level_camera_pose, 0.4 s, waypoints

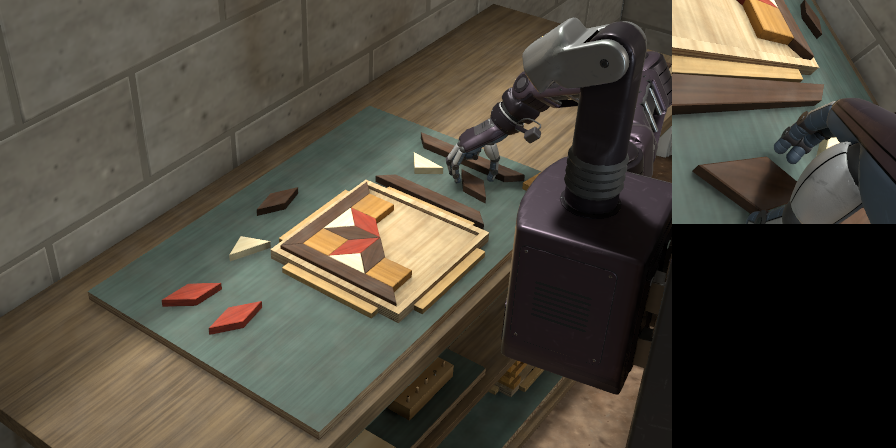R 248 1057 1573, 0 100 0, -100 0 4, 49, tips 13 8 105, 20 69 105, 5 70 105, -8 34 55, -18 33 50. Base. Camera 1924, -1 60 80, 100 1 0
R562764643500600500400500504049t500500500i500500500m500500500r500500500l500500500 B500500500

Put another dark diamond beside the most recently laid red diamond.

R562767643500600500400500504048
